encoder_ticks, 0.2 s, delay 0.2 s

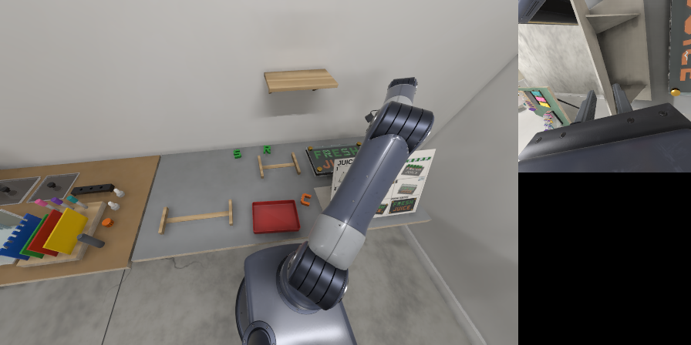R joints 42 56 38 -20 108 45, 412 -413 266, -49 0 -87, 87 1 -49, 34. Torso joints 590. Base. Head -8 52. Camera 16 141 749, 61 -8 -79, -14 -99 0
2524,2686,2478,1818,3277,2564,34,590,0,0,2048,1957,2641

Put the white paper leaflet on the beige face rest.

2532,2675,2535,1820,3232,2573,34,590,0,0,2048,1958,2640
